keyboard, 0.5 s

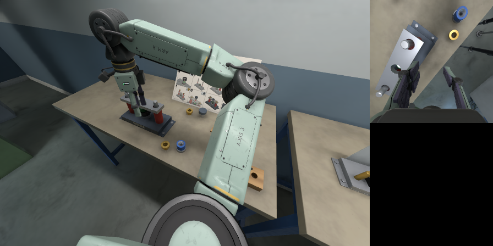R -178 298 377, -1 100 1, 13 1 -99, 56. Base. Head 10 46. Camera 470, 0 72 70, 100 0 0

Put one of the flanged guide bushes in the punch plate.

> d50 f22 s48 q20
